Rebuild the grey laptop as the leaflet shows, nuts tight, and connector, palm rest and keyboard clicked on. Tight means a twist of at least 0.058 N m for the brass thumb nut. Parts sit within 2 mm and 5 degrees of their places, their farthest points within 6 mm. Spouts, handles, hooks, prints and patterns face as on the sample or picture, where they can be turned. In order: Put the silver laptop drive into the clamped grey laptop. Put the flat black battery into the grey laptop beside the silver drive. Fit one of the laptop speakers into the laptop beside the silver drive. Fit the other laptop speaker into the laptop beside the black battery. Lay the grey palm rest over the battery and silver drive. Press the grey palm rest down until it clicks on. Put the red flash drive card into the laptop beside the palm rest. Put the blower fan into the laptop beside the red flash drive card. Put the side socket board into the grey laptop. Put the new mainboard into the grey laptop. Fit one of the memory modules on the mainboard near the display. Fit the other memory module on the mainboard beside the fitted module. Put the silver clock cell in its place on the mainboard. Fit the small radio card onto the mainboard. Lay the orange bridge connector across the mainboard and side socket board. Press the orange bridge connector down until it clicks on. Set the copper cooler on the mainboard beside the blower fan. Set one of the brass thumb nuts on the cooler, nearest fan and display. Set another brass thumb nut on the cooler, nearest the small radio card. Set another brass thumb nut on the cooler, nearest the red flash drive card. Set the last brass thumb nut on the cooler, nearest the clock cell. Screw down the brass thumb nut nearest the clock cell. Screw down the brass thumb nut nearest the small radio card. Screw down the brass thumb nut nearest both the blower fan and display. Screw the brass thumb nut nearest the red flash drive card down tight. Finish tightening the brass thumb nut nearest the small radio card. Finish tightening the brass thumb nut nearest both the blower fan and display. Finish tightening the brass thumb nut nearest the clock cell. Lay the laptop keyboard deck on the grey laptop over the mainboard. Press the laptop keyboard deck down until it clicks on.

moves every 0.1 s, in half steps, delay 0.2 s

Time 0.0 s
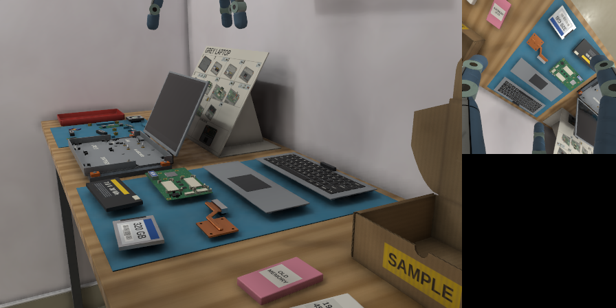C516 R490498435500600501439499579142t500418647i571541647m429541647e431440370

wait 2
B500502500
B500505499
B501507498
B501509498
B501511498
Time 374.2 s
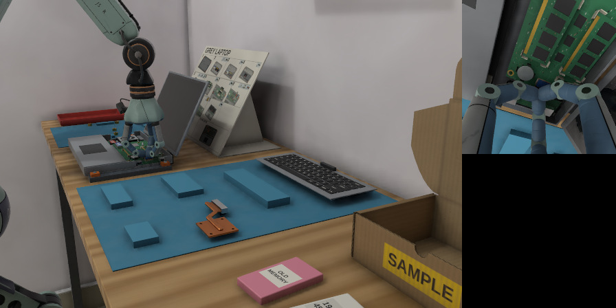C516 R447579523501600500594499534000t500492632i507503632m495503632e388451516

R520476460500492500500t500498499i500500499m500501498
R529474443500488500500t500493500i506504500m494505499
R538482429500486500500t500490500i510506500m490507500
R546490417499484501500i509506500
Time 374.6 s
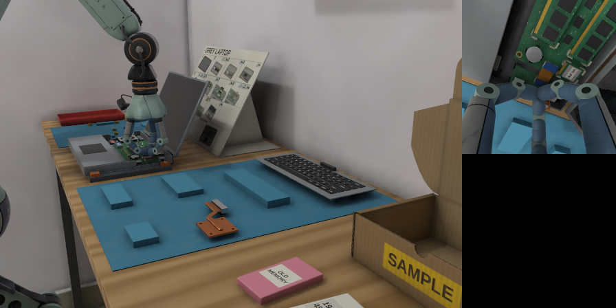C516 R451574514501600500592499540003t500489632i508503632m493505632e388451513

R549496409499484501500
R549500406500482500500t500499500i502502500
R549500409500482500500m499500500
R549500409499482499500
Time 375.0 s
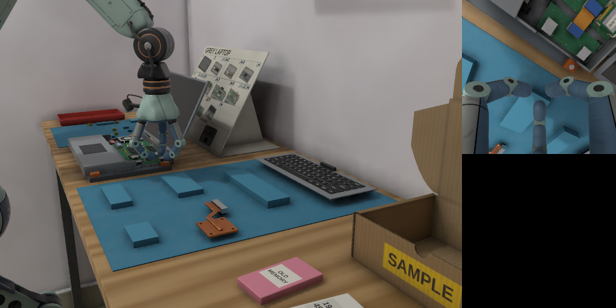C516 R461573495500600501586500551022t500481632i517509632m484510633e395455506

R549500409499482499500i499500500
R549500409499484499500t500501500m501499500
R548500410500484500500
R549500409500482500500
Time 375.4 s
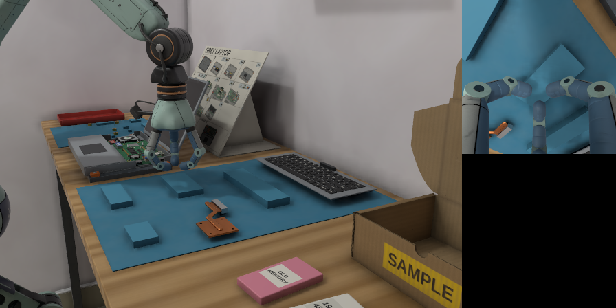C516 R472573475500600501578500562021t500481633i516509632m484510633e403461497

R549502409499482499500
R549502406499484499500
R548502407499484499500
R545502416499484499500
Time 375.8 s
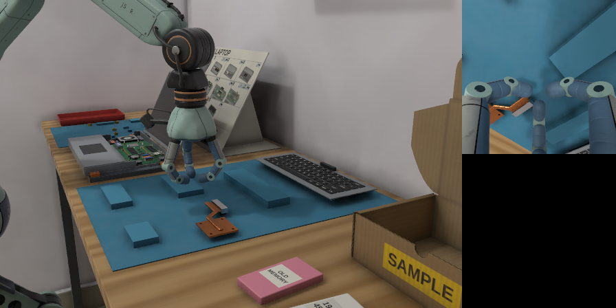C516 R483573454499600501569500572020t500482632i516509632m485509633e412472485

R538504429499486499500
R531506445499490499500
R522506461499492499500
R512506478
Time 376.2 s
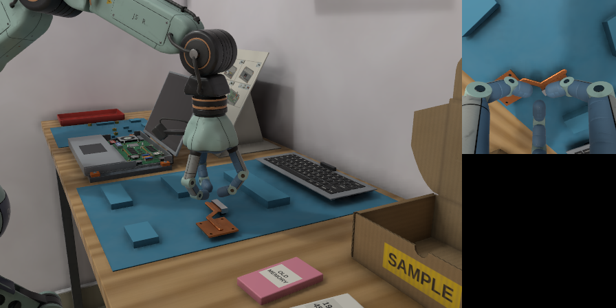C516 R491574438500600501561500579020t500482632i516509632m485509633e418484476

hold
R501500499500500500500
R500500500
hold
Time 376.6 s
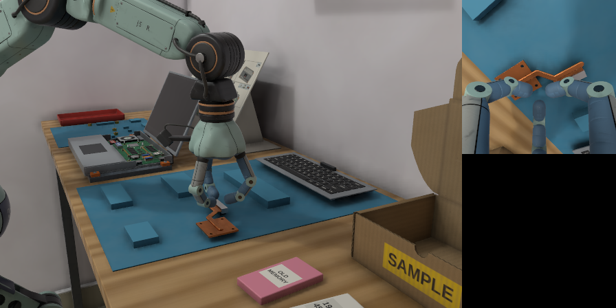C516 R493575435500600500560500580020t500482632i516509632m485509633e419488474

R497502500
R493504501
R489508502
R484516501
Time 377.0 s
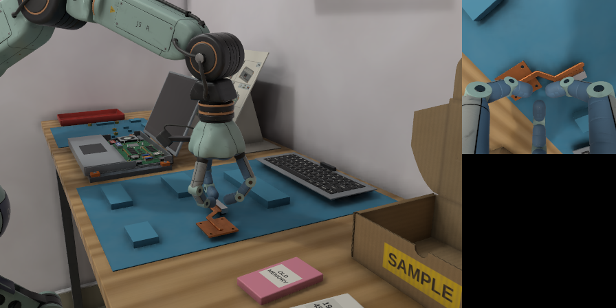C516 R492575435500600500560500580020t500482632i516509632m485509633e418487474

R482522501
R484522501
R490520501
R496516501
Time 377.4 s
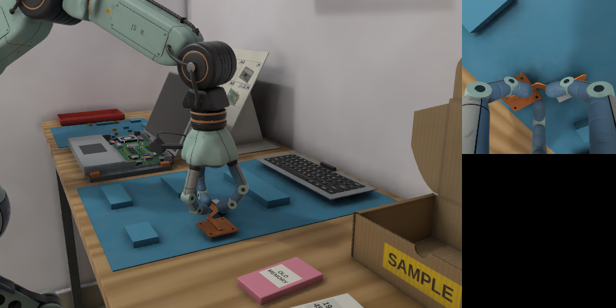C516 R489579435500600500560500580020t500482632i516509632m485509633e417485474

R499510501
R500504500
hold
hold
